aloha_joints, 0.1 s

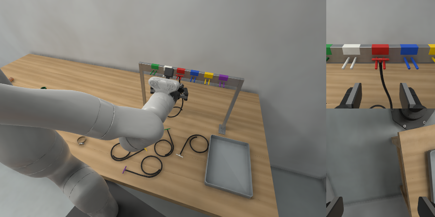R joints 80 21 111 93 -20 95 -149, 374 -335 1130, 0 0 -100, 0 100 0, 85. L joints 6 -5 -38 139 103 53 -136, 476 252 1139, 95 19 -26, 20 -98 0, 47. Camera 15 40 1510, 62 35 -70, 49 -87 0
[0.101, -0.086, -0.663, 2.430, 1.794, 0.925, -2.372, 0.55, 1.391, 0.365, 1.937, 1.622, -0.341, 1.651, -2.600, 1.00]

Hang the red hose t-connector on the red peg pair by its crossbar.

done
